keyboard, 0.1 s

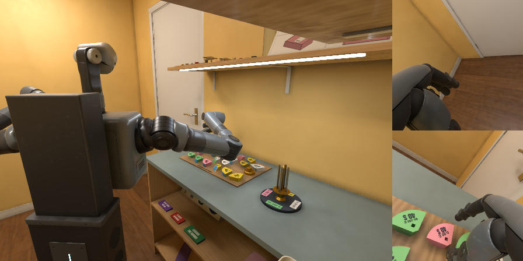R 49 407 1202, -7 100 -2, -47 -2 88, 66, tips 17 35 124, 29 101 125, 6 134 114, -18 103 121. L -762 249 1046, 1 100 0, -6 0 -100, 96, tips 17 13 122, 29 -106 123, 6 -107 125, -18 -107 121. Base. Camera 495, 0 25 97, 100 1 0

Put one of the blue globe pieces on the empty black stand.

R> z4 middle 0 2 0
